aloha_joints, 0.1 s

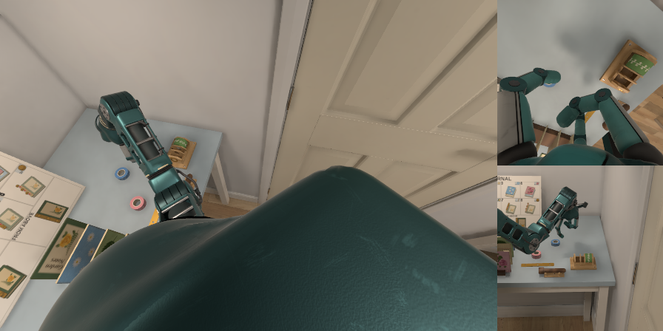R joints 12 36 86 25 -84 143, 622 -66 111, 10 -3 -99, -86 -50 -7, 55, tips 0 -42 146, -19 -11 99, -39 22 152. Torso joints 673. Base. Camera 74 -46 728, 32 -33 -89, -72 -69 0
[0.202, 0.620, 1.496, 0.432, -1.469, 2.488, 0.38, 0.000, -0.042, 0.146, -0.019, -0.011, 0.099, -0.039, 0.022, 0.152, 0.673, 0.000, 0.000, 0.000]

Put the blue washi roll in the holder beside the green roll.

[0.220, 0.639, 1.374, 0.580, -1.366, 2.639, 0.37, 0.000, -0.042, 0.146, -0.018, -0.011, 0.099, -0.039, 0.023, 0.153, 0.673, 0.000, 0.000, 0.000]
